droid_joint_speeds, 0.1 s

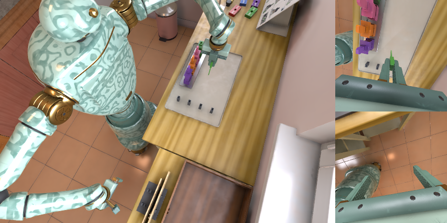R joints 8 95 -37 120 91 -64 51, 309 -450 794, 0 0 -100, 0 -100 0, 110. L joints 107 55 -93 104 132 -113 0, 490 281 998, -1 0 -100, 100 7 -1, 9. Torso joints 290. Base. Camera 575 -253 1696, -22 30 -93, 89 44 -7

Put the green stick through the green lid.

[0.00, 0.00, 0.00, 0.00, 0.00, 0.00, 0.00, 0.00, 0.08, 0.71, 0.04, 0.37, 0.12, -0.20, -0.22, 0.94, 0.000, 0.000, 0.000, 0.00]
